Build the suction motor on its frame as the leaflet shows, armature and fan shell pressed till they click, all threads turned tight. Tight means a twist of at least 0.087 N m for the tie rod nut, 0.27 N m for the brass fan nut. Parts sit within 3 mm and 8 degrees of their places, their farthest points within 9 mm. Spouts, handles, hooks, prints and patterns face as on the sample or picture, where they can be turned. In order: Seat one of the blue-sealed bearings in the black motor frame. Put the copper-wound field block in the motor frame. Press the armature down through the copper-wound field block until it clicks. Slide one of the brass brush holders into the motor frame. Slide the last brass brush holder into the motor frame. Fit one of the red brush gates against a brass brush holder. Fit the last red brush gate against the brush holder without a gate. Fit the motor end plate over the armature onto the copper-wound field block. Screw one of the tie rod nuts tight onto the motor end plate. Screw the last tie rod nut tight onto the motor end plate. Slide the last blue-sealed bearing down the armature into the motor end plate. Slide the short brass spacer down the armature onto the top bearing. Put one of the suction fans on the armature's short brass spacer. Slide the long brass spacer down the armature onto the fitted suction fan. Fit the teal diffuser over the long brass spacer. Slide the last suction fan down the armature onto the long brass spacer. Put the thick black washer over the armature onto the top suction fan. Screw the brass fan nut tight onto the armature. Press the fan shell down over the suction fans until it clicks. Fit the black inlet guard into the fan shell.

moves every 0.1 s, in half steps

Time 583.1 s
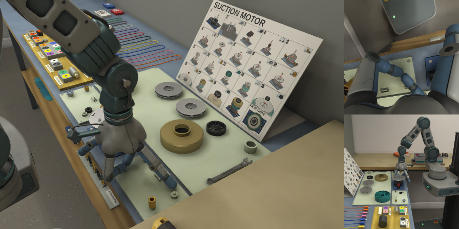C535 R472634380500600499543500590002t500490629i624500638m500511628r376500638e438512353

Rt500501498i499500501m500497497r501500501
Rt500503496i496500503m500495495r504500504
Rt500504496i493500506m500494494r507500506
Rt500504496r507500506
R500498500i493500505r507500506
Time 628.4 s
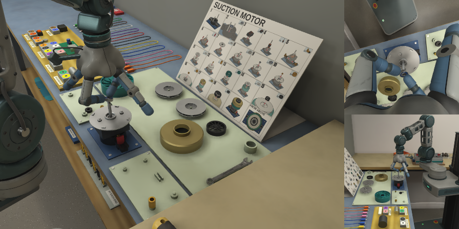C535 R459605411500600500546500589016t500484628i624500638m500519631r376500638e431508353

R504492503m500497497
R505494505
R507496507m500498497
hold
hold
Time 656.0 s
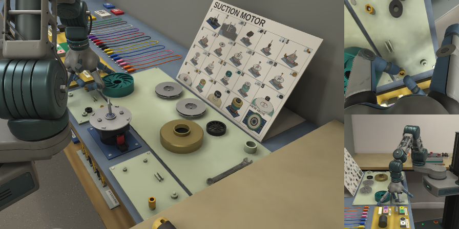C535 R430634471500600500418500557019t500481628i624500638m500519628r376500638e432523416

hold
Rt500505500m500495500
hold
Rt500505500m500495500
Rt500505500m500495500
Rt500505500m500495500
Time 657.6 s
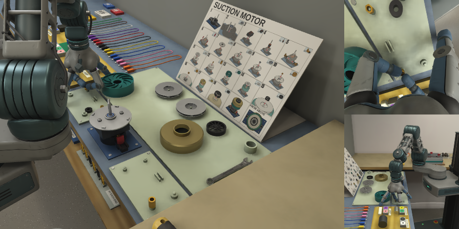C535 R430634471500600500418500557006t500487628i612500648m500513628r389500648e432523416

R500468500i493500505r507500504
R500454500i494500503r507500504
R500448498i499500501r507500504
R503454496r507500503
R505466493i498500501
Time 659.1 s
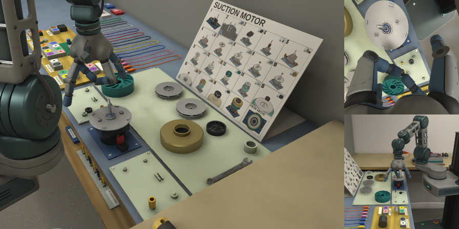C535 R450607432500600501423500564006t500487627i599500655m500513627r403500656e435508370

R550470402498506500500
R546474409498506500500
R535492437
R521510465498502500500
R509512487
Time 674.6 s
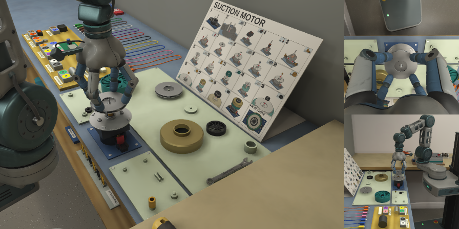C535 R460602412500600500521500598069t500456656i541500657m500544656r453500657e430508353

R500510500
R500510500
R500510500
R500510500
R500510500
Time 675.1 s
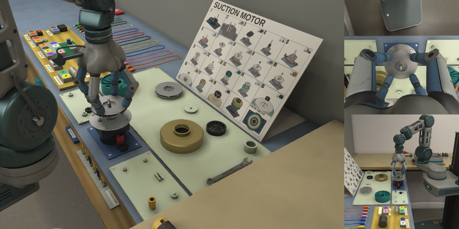C535 R460604413500600500521500598069t500456656i541500657m500544656r453500657e431508354

R500510500
R500510500
R500510500
R500510500
R500510500
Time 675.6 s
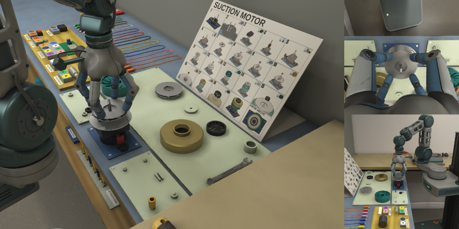C535 R460607413500600500521500598069t500456656i541500657m500544656r453500657e432508356

R500508500
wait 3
Rt500502500i491500497m500494499r509500498
Rt500496501i502500500m500502501r501500500
Rt500492501i511500500m500508501r495500500
Rt500491501i512500500m500509501r494500501
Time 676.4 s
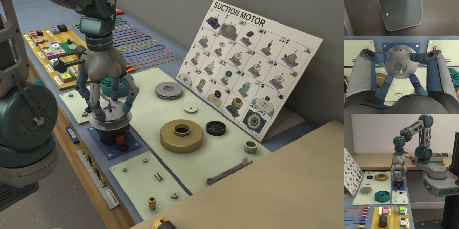C535 R460608413500600500521500598073t500453657i543500657m500546657r453500657e432508356

Ri513500500r492500500
Ri506500500r496500500
Ri502500500m500501500r499500500
Ri499500500
R500492500
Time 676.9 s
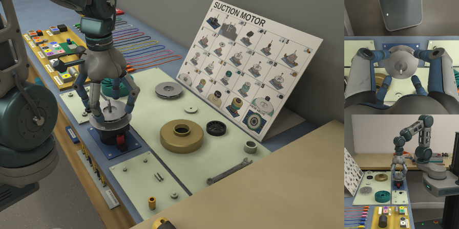C535 R460608413500600500521500598086t500447657i553500657m500553658r447500657e432508356

R500486500
R500482500
R500484500
R500490500
hold
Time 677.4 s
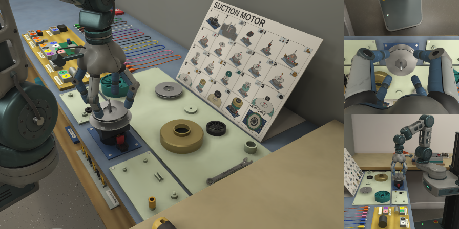C535 R460604412500600500521500598086t500447657i553500657m500553658r447500657e431508354

hold
hold
R500484500t500512500i488500500m500488500r512500500
R500468500
R501462496t500512500i488500500m500488500r512500500
R503464493t500512500i488500500m500487500r512500500
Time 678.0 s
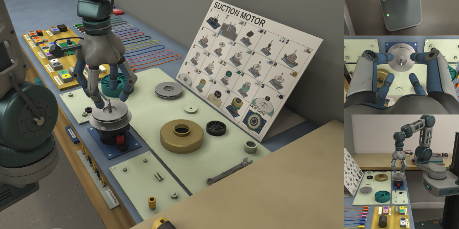C535 R460598412500600500521500598062t500460658i541500657m500541658r459500657e430508352

R506472489t500512500i488500500m500488500r512500500
R507484483t500512500i488500500m500487500r512500500
R517496467t500511500i488500500m500487500r512500500
R527508446t500505500i493500500m500494500r505500500
R537522424t500504500i495500500m500495500r505500500
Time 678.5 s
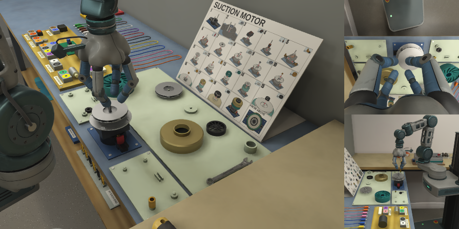C535 R465597403500600500521500598031t500475658i526500657m500525658r474500658e427508347

R543532413t500502499i498500499m500497499r503500499
R546536407t500505498i494500497m500492497r507500497
R546536407t500502499i498500499m500497499r502500499
R545536405t500504499i494500498m500494498r505500498e502496488
R546536407t500505498i492500497m500492496r508500497e510498490
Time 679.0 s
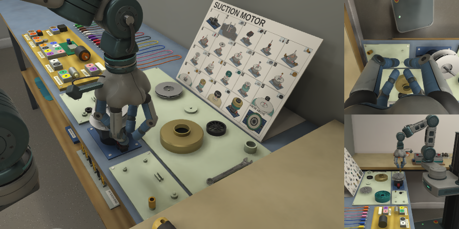C535 R476605381499600500521500598021t500479656i521500656m500520656r479500656e424507343

R547536405t500506498i491500497m500491496r509500497
R546536409t500496501i504500502m500505502r497500502
R543534415t500494503i507500504
R537530424m500509504
R529522445t500498501r496500502
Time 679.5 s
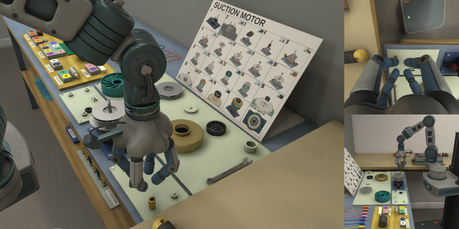C535 R487614357499600501521500598024t500478657i521500657m500521657r479500657e430508341

R519514463
R510506482
hold
hold
hold
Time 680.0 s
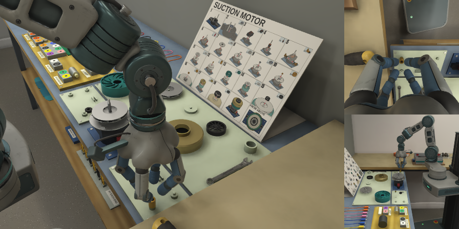C535 R490616352500600500521500598026t500478657i522500658m500522657r478500658e432509340

R500512500
R500524500
R500530500
R500528500
R500524500
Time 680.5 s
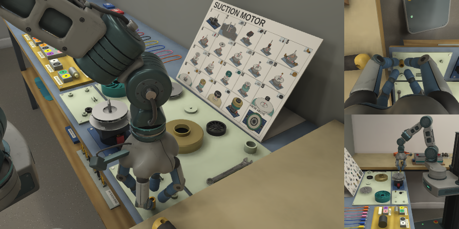C535 R490622352500600500521500598026t500477657i522500658m500522657r478500658e436510341

R502518500
R500516500
R500516500
R500510500
R500504500
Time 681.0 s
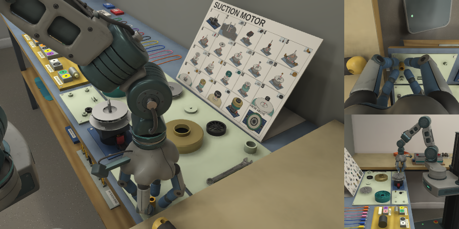C535 R490626352500600500521500598026t500477657i522500658m500522657r478500658e439511342

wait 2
Rt500505500i495500500m500495500r505500500
hold
Rt500505500i494500500r505500500
Rt500505500i494500500m500495500r505500500
Rt500505500i495500500m500495500r505500500
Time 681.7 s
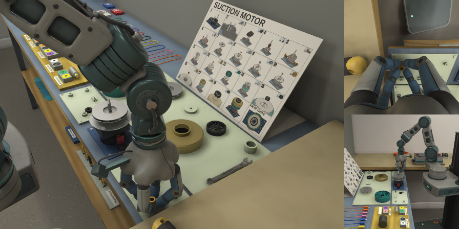C535 R490626352500600500521500598015t500483657i517500658m500517657r483500658e439511342

Rt500505500i494500500m500495500r505500500
Rt500501499i497500498m500498498r503500498
Rt500504497i492500496m500493496r507500496
Rt500507495i488500493m500488493r512500493
Rt500508496i487500493r513500493
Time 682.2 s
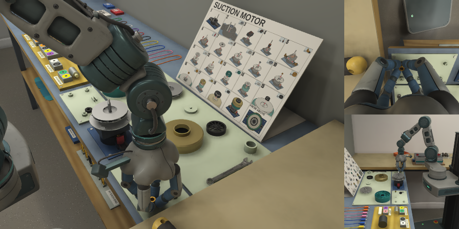C535 R490626352500600500521500598011t500485657i515500658m500516657r485500658e439511342

Rm500488494
Rr512500494
Rt500506497
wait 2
R500482502
R497466506
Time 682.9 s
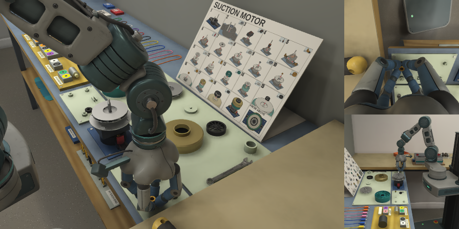C535 R490625353500600500521500598010t500486657i514500657m500515657r485500657e438510342

R488456522
R479454543
R466456569
R456458589
R452458601
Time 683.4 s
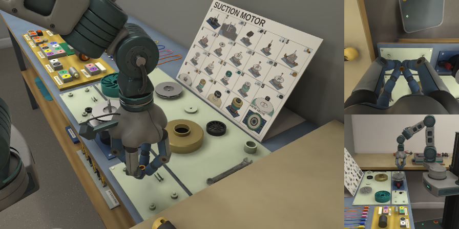C535 R483613366501600500521500598010t500486657i514500657m500515657r485500657e428508343

R452456603
R450458602
R449458604
R451458605
R452458603
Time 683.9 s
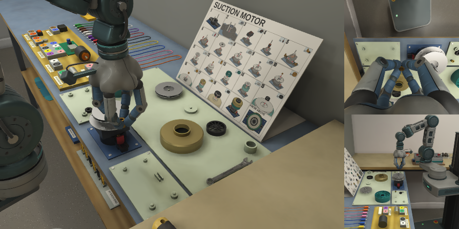C535 R470602393501600500521500598010t500486657i514500657m500515657r485500657e425508345

R453460597
R457466587
R470486561
R483506533
R493510513
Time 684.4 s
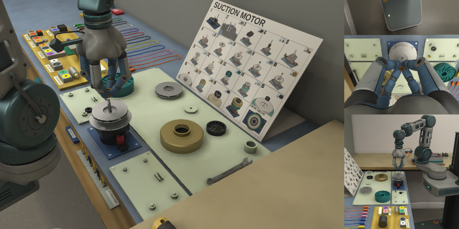C535 R461596412500600500521500598010t500486657i514500657m500515657r485500657e429508351

hold
hold
hold
hold
hold
R502502500
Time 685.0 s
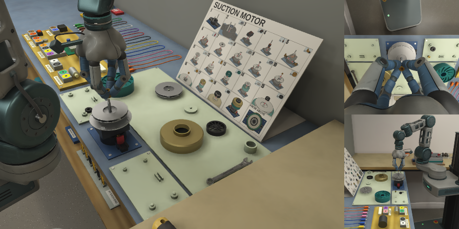C535 R461597412500600500521500598010t500486657i514500657m500515657r485500657e429508352

R502504500500502500500
R500506500
R498508500
R500510500
R500512500
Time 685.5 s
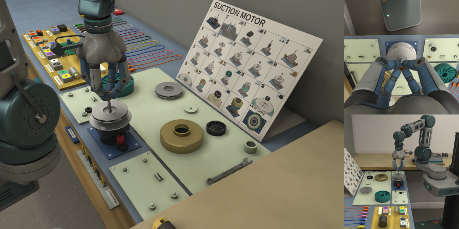C535 R461599412500600500522500598010t500486657i514500657m500515657r485500657e430508352

R500512500
R500512500
R500512500
R500510500
R500510500
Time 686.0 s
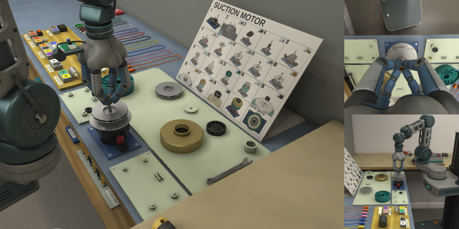C535 R461602412500600500522500598010t500486657i514500657m500515657r485500657e430508354

R500512500
R500512500
R500510500
R500510500
R500512500
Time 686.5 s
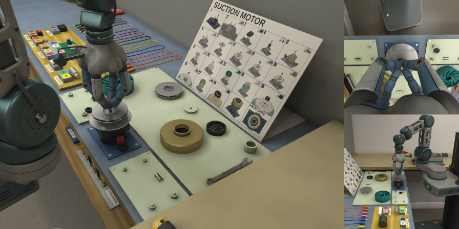C535 R461605412500600500522500598010t500486657i514500657m500515657r485500657e431508355

R500512500
R500512500
R500512500
R500510500
R500506500
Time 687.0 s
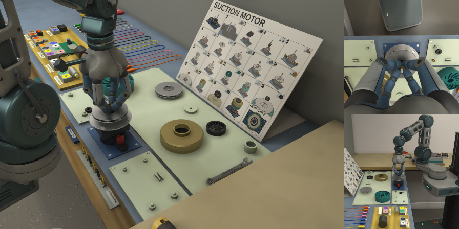C535 R461608412500600500522500598010t500486657i514500657m500515657r485500657e432508356

hold
hold
Rt500503499i494501497m500494497r506501497
Rt500499500i499500500m500499500r501500500
Rt500498500i502500500m500502500r498500500
Rt500496500i504500500m500505500r495500500
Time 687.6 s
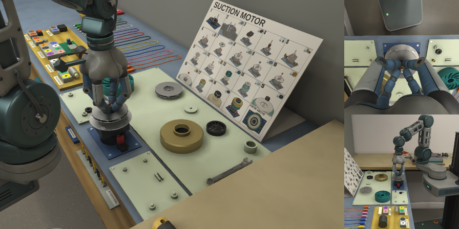C535 R461608412500600500522500598013t500484657i515500658m500516657r484500657e432507356

Rt500494500i507500500m500506500r494500500
Rt500493500i508500500m500507500r493500500
Rt500493501i509500500m500508501r493500501
Rt500494502i509500501m500508502r492500502
R500496500t500496501i505500501m500505501r495500501
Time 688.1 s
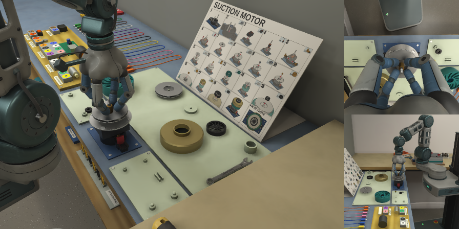C535 R461608412500600500522500598026t500477657i524500657m500523657r478500657e432508356

R500482500t500501500i495500499m500497499r503500499
R500470500t500506497i488500496m500490496r510500496
R500466500t500509497i486500495m500486495r514500495
R502474500t500500501i502500501m500501501r499500501
Rt500500501i501500501m500501501r500500501
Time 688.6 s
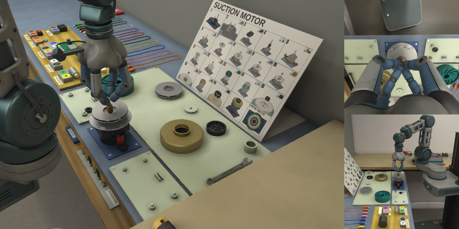C535 R461601412500600500522500598015t500481656i515500654m500516655r485500655e430508353

R500498500t500496502i508500504m500507504r492500504
hold
hold
R499482506t500487501i514500501m500514501r486500501
R499466518t500476500i525500500m500525500r475500500
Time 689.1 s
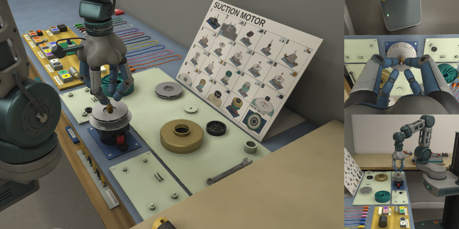C535 R461599413500600500522500598034t500473658i526500658m500526658r474500658e430508353

R496472550t500467500i534500500m500534500r466500500
R494490584t500463500i538500500m500539500r461500500
R491512608t500470500i531500500m500532500r469500500
R490528614m500520499r480500499e537508605
R490540614i510500499
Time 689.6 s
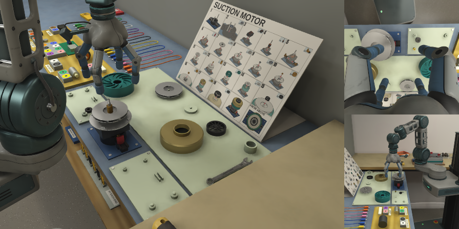C535 R459600437500600499522501597123t500428658i570500658m500570658r430500658e436508371

R491546610
R492548613
R493548611m500501500
R492546604
R492542596
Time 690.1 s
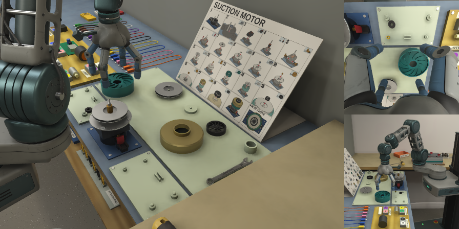C535 R456612466500600499522501598126t500427658i572500657m500572657r428500658e441515401

R494532574
R497520548
R500510522
hold
R500500498500498500500
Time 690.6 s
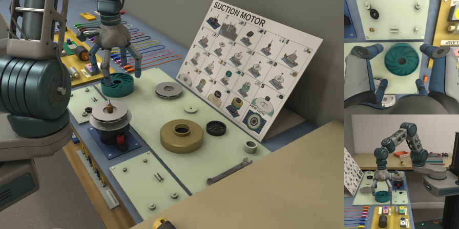C535 R456616475500600500522500598126t500427658i572500657m500573658r428500657e442519412

hold
R500500500
R500502500
R500514500
R500526500
R500534500
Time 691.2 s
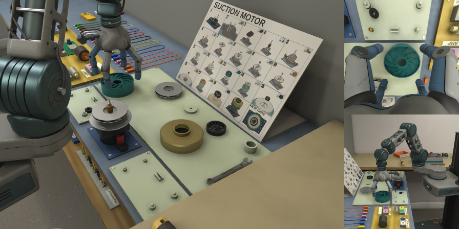C535 R456619475500600500521501598126t500427658i572500657m500573658r428500657e442520413

R500536500
R500532500
R500524500
R500512500
hold
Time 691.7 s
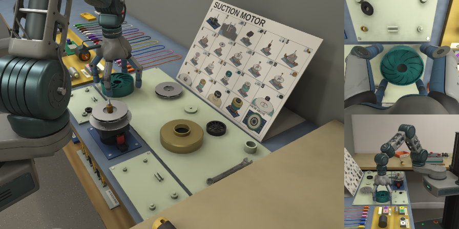C535 R455626475500600499521501598126t500427658i572500657m500573658r428500657e442522416

hold
Rt500504500i495500500m500495500r505500500
hold
Rt500504500i495500500m500495500r505500500
Rt500504500i495500500m500495500r505500500
Rt500504500i495500500m500495500r505500500
Rt500504500i495500500m500495500r505500500
Rt500504500i495500500m500495500r505500500
Rt500504500i495500500m500495500r505500500
Rt500504500i499500500m500499500r501500500
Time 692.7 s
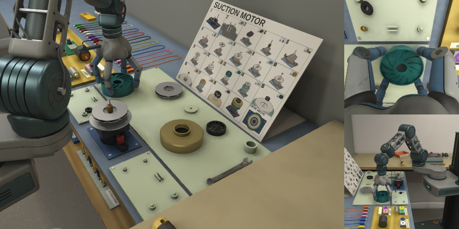C535 R456626475500600500521501598108t500436658i563500657m500563657r437500657e442522416

Rt500501500i498500500m500498500r502500500
Rt500505500i490500500m500491500r509500500
Rt500510499i482500499m500482499r518500499
Rt500513499i478500498m500478498r522500498
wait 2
R500482498
R501464494
R502454480502502500500
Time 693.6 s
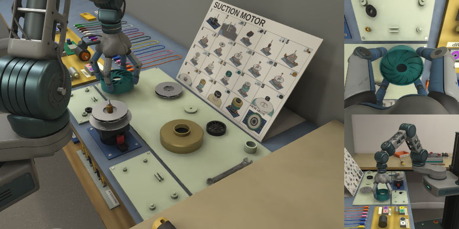C535 R456621474500600500521500598104t500438657i562500658m500562658r439500658e442520414

R504450460500506500500
R505446432500508500500
R506444407500510500500
R506442395500510500500
R508440394498512502500
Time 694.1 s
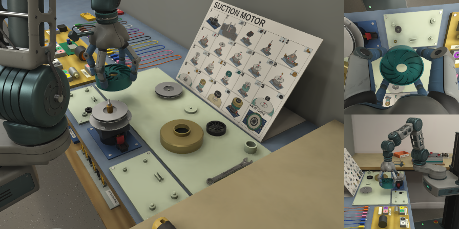C535 R457607453500600501529499596104t500438657i562500658m500562658r439500658e440512392

R508442396498512502500
R508442394498512502500
R509444392498510500500
R508450394498510500500
R508468396498512502500
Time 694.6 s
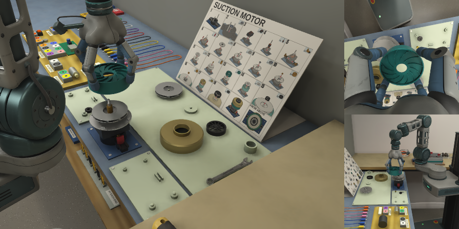C535 R459593425500600501539499592104t500438657i562500658m500562658r439500658e434508363

R507488402498512502500
R505508430
R503518464498504500500
R500516488
hold
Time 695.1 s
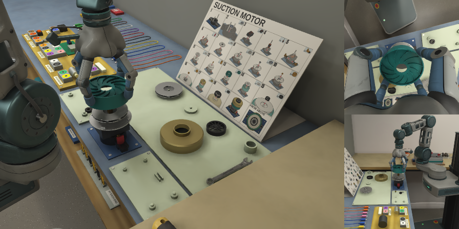C535 R460595412500600500544500590104t500438657i562500658m500562658r439500658e429508351

hold
hold
R502512502
R504526503500498502500
R502540502
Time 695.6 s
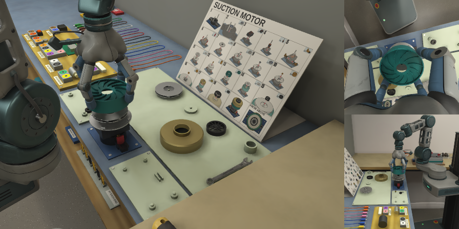C535 R460597412500600500543500590104t500438657i562500658m500562658r439500658e429508352

R500548500
R500546500
R500538500
R500522500
hold
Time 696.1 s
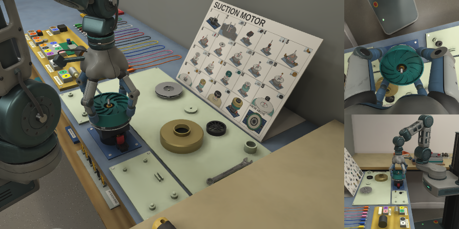C535 R461608412499600499543501590104t500438657i562500658m500562658r439500658e432508357

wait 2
R500500500
R500502500
R500504500500502500500
R500506500
R500508500
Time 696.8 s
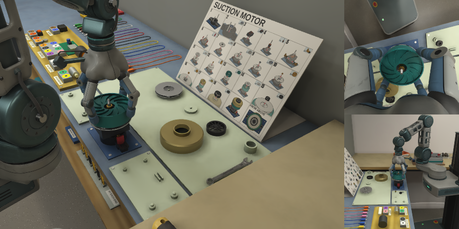C535 R461609412499600500544501590104t500438657i562500658m500562658r439500658e432508357

R500510500
hold
R500502500
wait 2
Rt500506500i489501500m500490500r510501500
Rt500499500i501500500m500499500r501500500
Rt500498500i502500500m500502500r498500500
Rt500496500i504500500m500504500r496500500
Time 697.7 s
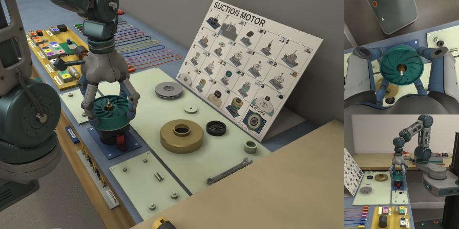C535 R461610412500600500544500590106t500437658i563500658m500563658r438500658e432508358

Rt500494500i506500500m500506500r494500500
Rm500506500r494500500
Rt500497500i503500500m500503500r496500500
Rr499500500
R500494500
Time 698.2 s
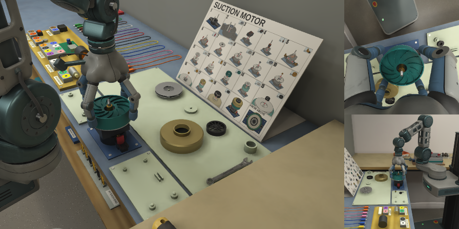C535 R461610412499600500544501590118t500431658i569500658m500568658r431500658e432508358

R498484500
R498476500
R500474500500500498500
R500480500
hold
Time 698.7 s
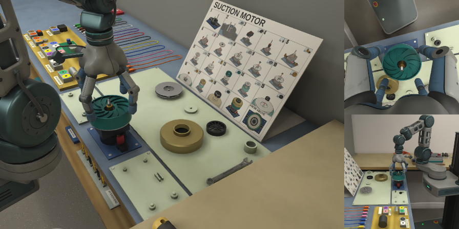C535 R460605412500600500544500590118t500431658i569500658m500568658r431500658e431508355

hold
hold
R505486507t500505500i496500500m500496500r504500500
R510470514500498500500
R521458530t500505500i496500500m500496500r504500500
